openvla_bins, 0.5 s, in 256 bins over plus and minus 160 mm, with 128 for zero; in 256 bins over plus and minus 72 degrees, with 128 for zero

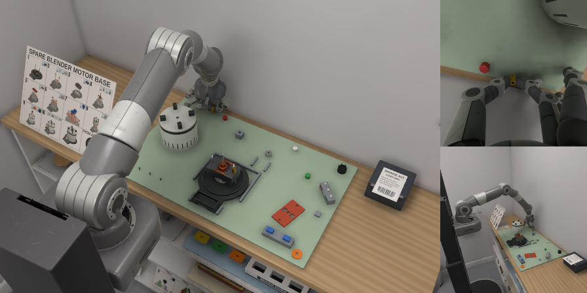R -29 -149 1731, 4 47 88, -97 -21 16, 7, tips 0 -18 176, 30 105 172, 0 13 178, -30 105 172. Base. Camera 1197, -2 -68 -73

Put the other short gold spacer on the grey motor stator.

127 111 53 128 139 140 0 128 125 129 128 123 130 128 134 130 128 123 130 128 128 128
